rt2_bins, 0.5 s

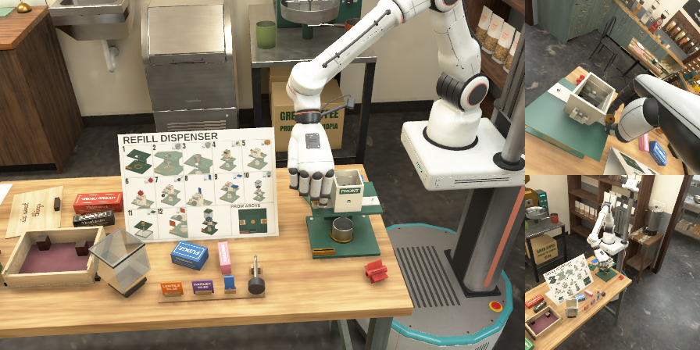R 541 347 152, 0 0 -100, -1 100 0, 8, tips 15 44 177, 26 85 179, 9 63 99, -14 58 88, -31 58 80. Base. Camera 705 1273 940, -2 -80 -61, -100 5 -3

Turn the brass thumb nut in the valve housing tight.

0 128 128 128 128 128 128 226 126 117 129 127 140 130 128 128 128 128 128 128 128 128 128 128 128 128
